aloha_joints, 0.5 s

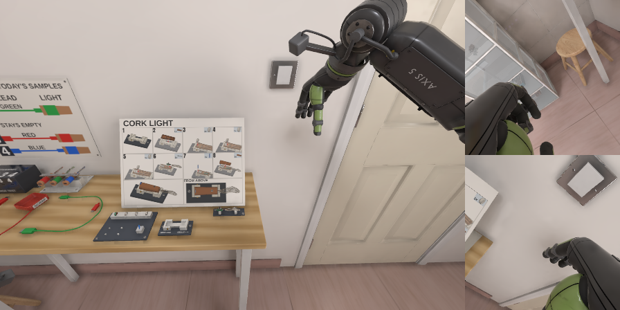R joints 111 38 -71 83 -104 98 -138, 548 -203 1109, 0 0 -100, 100 0 0, 96, tips 15 -12 123, 21 106 124, 4 106 125, -13 107 122, -28 104 102. L joints 58 105 -98 125 37 -76 132, 220 555 700, 0 2 -100, 0 -100 -2, 20, tips 17 -22 106, 17 -72 108, 6 -44 74, -10 -40 66, -22 -39 60. Torso joints 283. Base. Camera 110 0 1275, 86 -2 -52, -2 -100 0
[1.016, 1.825, -1.715, 2.188, 0.639, -1.330, 2.301, 0.21, 0.017, -0.022, 0.106, 0.017, -0.072, 0.108, 0.006, -0.044, 0.074, -0.010, -0.040, 0.066, -0.022, -0.039, 0.060, 1.936, 0.665, -1.233, 1.454, -1.809, 1.703, -2.405, 1.00, 0.015, -0.012, 0.123, 0.021, 0.106, 0.124, 0.004, 0.106, 0.125, -0.013, 0.107, 0.122, -0.028, 0.104, 0.102, 0.283, 0.000, 0.000, 0.000]

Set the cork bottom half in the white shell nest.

[0.833, 1.575, -1.954, 1.953, 0.391, -1.133, 2.686, 0.22, 0.017, -0.022, 0.106, 0.016, -0.071, 0.108, 0.006, -0.044, 0.074, -0.010, -0.041, 0.066, -0.021, -0.039, 0.060, 1.936, 0.664, -1.233, 1.454, -1.809, 1.703, -2.405, 1.00, 0.015, -0.012, 0.123, 0.021, 0.106, 0.124, 0.004, 0.106, 0.125, -0.013, 0.107, 0.122, -0.028, 0.104, 0.102, 0.283, 0.000, 0.000, 0.000]
